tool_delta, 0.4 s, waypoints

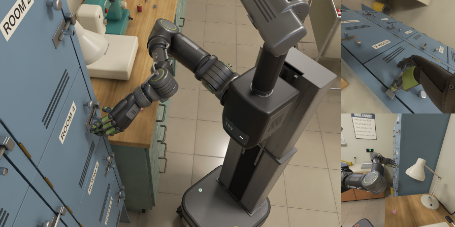R -198 744 542, -88 37 30, -22 24 -94, 57, tips 13 21 115, 27 90 111, 5 97 114, -13 101 110, -33 97 92. Camera 1053, 0 80 60, 100 0 0

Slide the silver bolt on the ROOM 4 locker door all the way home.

R504509435500500500527t503461492i498525489m501520491r502516490l501514489
